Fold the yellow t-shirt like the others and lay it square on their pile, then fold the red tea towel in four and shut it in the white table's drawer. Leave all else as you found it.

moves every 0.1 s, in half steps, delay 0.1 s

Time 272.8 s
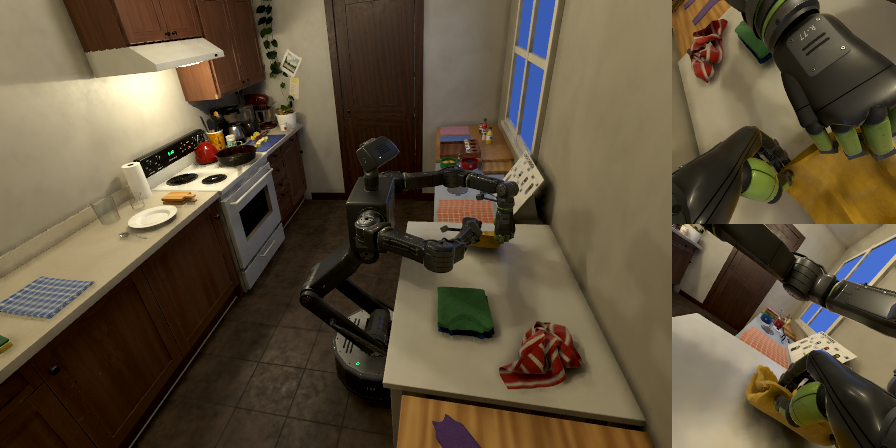C529 R624719593513590542527456586004t517541623i521560626m504559625r488555622l472556609e570672490 L656718582510590543521456587002t517458622i520441625m504441625r487445622l473444609e622672646

R491456498489498504500e496454505 L494458498490500502500
R493456496489498504500e496456507 L493458496487498502500
R493456496489498504500t501515494m500495498e497454510 L493458496487498502500
R490456497489498504500 L494458498489500504500
R490456497490498502500 L493458496489500504500
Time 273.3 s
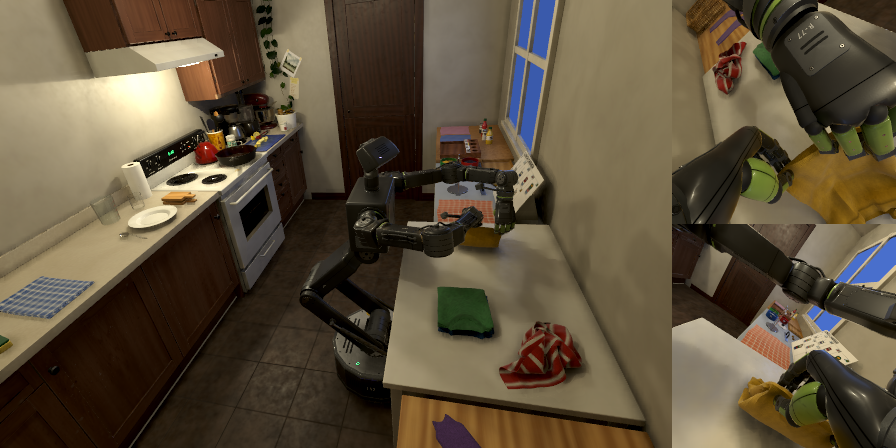C529 R622708591509594533527466590004t517540623i521560626m504559625r487555622l472556609e569659492 L654707581508594533521466592002t517458622i520441625m504441625r487445622l473444609e622669649

R490458494490498502500 L491458495489498501500
R490458494489498504500 L491460495489498501500
R490460494489498504500m500495498 L491462495490500502500
R490462494490498502500 L491464495490500502500
R489464491490498502500 L489464491489498504500
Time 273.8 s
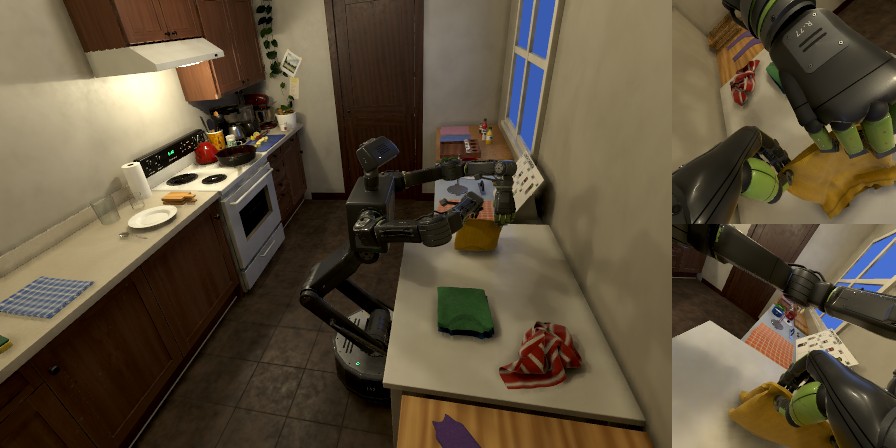C529 R620698589506597523526476593004t517540623i521560626m504559625r487555622l472556609e567650494 L652697579505597524522476595001t517458622i520441625m504441625r487445622l473444609e622666651

R488466490489498504500e489470507 L489466491489498504500
R486466488489498504500e488470508 L489466488490500502500
R485466487490498502500e486476504 L488468487490500502500
R485466484490498502500e487480502 L486468486490500502500
R484466481490498502500e487482500 L486468483489498501500
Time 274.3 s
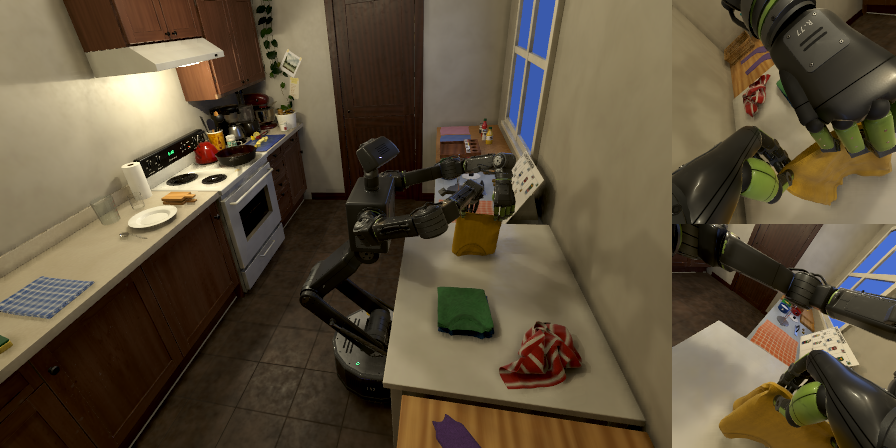C529 R617689584504599514525486596004t517540623i521560626m504558625r487555622l472556609e563642495 L649688575502599514521486597001t517457622i520441625m504441625r487445622l473444609e621664651

R483468480489498504500e487484500 L484468481489498501500
R481470479489498504500l500499500e486484501 L484470481490500502500
R481468479490498502500e484482500 L486470480490500502500
R481470479490496502500e484484500 L484470479490498502500
R481470479490496502500 L483470477489498501500
